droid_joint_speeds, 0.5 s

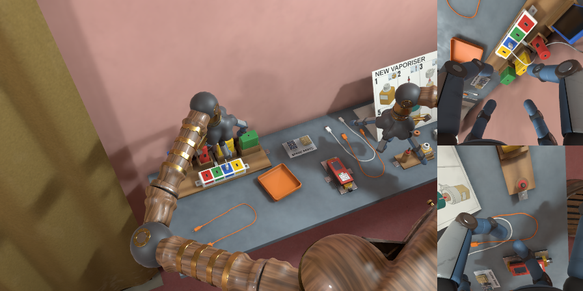R joints 85 78 -112 118 65 -77 -70, 513 -465 105, 4 -3 -100, -33 94 -5, 19, tips 0 -20 163, 146 0 158, 0 19 163, -146 0 158. L joints 40 71 -81 97 73 -81 -55, 765 93 265, 19 -29 -94, 34 92 -22, 89, tips 0 55 179, 54 0 179, 0 -54 178, -54 0 179. Torso joints 506. Base. Camera -44 514 1425, 54 -27 -80, -51 -86 -6

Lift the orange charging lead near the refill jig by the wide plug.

[0.01, -0.13, -0.08, -0.15, -0.04, 0.05, 0.11, 0.90, 0.000, 0.000, 0.000, 0.000, 0.000, 0.000, 0.000, 0.000, 0.000, 0.000, 0.000, 0.000, -0.31, -0.12, -0.04, 0.00, -0.07, 0.15, 0.08, 0.54, 0.000, 0.000, 0.000, 0.000, 0.000, 0.000, 0.000, 0.000, 0.000, 0.000, 0.000, 0.000, 0.001, 0.000, 0.000, 0.000]
